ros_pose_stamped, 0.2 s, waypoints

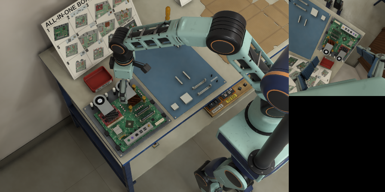R 444 309 239, -1 0 -100, -71 71 0, 138. Base. Camera -184 678 1521, 38 -27 -88, -61 -80 -2
pose: {position: {x: 0.4438, y: 0.3090, z: 0.2386}, orientation: {x: 0.383, y: -0.924, z: -0.001, w: 0.003}}
gripper: {position: 0.1377}
base: {forward: 0.0000, left: 0.0000, turn_left: 0.000}

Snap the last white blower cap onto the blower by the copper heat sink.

finished: true
